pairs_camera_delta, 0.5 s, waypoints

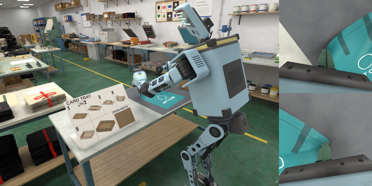R 196 -51 1760, -2 92 40, 2 -39 92, 0. L 1 -6 1581, 10 86 51, 100 -8 -6, 2. Base. Camera 1474, -5 -92 -40

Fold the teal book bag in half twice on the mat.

R: position x=-4 y=-14 z=+2 rotation rx=+0.2 ry=+0.0 rz=+0.1 | L: position x=+0 y=+0 z=+0 grip=+1 | base forward=+0 left=+0 turn_left=+0.0
